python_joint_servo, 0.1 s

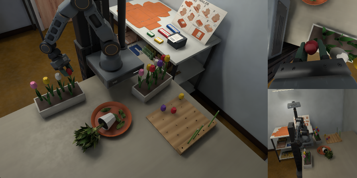R joints 112 17 128 23 62 -154, 16 -277 204, 47 23 -85, 43 -90 -1, 34. Torso joints 516. Base. Camera 895 -476 1058, -49 41 -77, 59 81 5
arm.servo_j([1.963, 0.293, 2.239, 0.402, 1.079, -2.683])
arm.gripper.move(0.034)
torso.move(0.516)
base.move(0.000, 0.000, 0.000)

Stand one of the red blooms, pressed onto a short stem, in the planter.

arm.servo_j([1.963, 0.293, 2.240, 0.403, 1.078, -2.683])
arm.gripper.move(0.047)
